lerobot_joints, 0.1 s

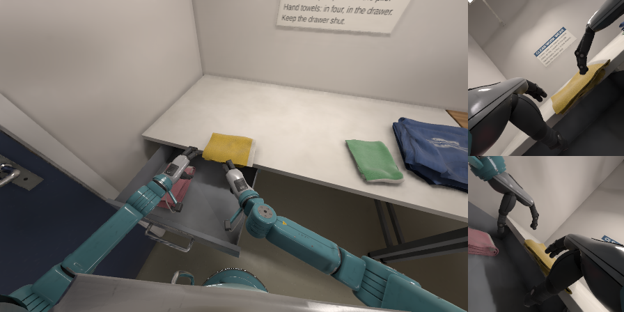R joints 26 17 -66 104 -40 -46 66, 466 52 835, 56 27 -78, 69 36 63, 90, tips 15 -6 125, 21 99 125, 4 99 126. L joints 0 33 -19 111 -6 -13 34, 508 197 852, 65 -23 -72, -68 25 -70, 90, tips 15 6 124, 21 -99 125, 4 -99 125. Torso joints 299. Base. Head 5 50. Camera 148 7 1350, 64 6 -77, 9 -100 0
{"right_j1.pos": 26.3, "right_j2.pos": 17.5, "right_j3.pos": -66.4, "right_j4.pos": 104.4, "right_j5.pos": -39.6, "right_j6.pos": -45.7, "right_j7.pos": 66.3, "right_grip.pos": 94, "right_thumb_x.pos": 14.9, "right_thumb_y.pos": -6.0, "right_thumb_z.pos": 124.6, "right_index_x.pos": 21.1, "right_index_y.pos": 99.2, "right_index_z.pos": 125.3, "right_middle_x.pos": 4.1, "right_middle_y.pos": 99.2, "right_middle_z.pos": 125.7, "left_j1.pos": 0.0, "left_j2.pos": 32.8, "left_j3.pos": -18.8, "left_j4.pos": 111.5, "left_j5.pos": -5.7, "left_j6.pos": -12.6, "left_j7.pos": 33.8, "left_grip.pos": 94, "left_thumb_x.pos": 14.9, "left_thumb_y.pos": 5.8, "left_thumb_z.pos": 124.2, "left_index_x.pos": 21.4, "left_index_y.pos": -99.1, "left_index_z.pos": 124.9, "left_middle_x.pos": 4.4, "left_middle_y.pos": -99.0, "left_middle_z.pos": 125.4, "t1.pos": 299.1, "forward.pos": 0.0, "left.pos": 0.0, "turn_left.pos": 0.0, "pan.pos": 5.0, "tilt.pos": 49.9}

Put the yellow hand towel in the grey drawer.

{"right_j1.pos": 21.1, "right_j2.pos": 15.8, "right_j3.pos": -63.8, "right_j4.pos": 102.2, "right_j5.pos": -55.2, "right_j6.pos": -45.3, "right_j7.pos": 75.4, "right_grip.pos": 94, "right_thumb_x.pos": 15.0, "right_thumb_y.pos": -5.9, "right_thumb_z.pos": 124.7, "right_index_x.pos": 21.1, "right_index_y.pos": 99.2, "right_index_z.pos": 125.3, "right_middle_x.pos": 4.1, "right_middle_y.pos": 99.4, "right_middle_z.pos": 125.7, "left_j1.pos": -1.1, "left_j2.pos": 27.8, "left_j3.pos": -17.5, "left_j4.pos": 108.4, "left_j5.pos": -8.9, "left_j6.pos": -7.1, "left_j7.pos": 32.2, "left_grip.pos": 94, "left_thumb_x.pos": 15.0, "left_thumb_y.pos": 5.3, "left_thumb_z.pos": 124.3, "left_index_x.pos": 21.3, "left_index_y.pos": -99.1, "left_index_z.pos": 124.9, "left_middle_x.pos": 4.4, "left_middle_y.pos": -99.2, "left_middle_z.pos": 125.4, "t1.pos": 298.8, "forward.pos": 0.0, "left.pos": -0.1, "turn_left.pos": 0.0, "pan.pos": 5.0, "tilt.pos": 49.9}
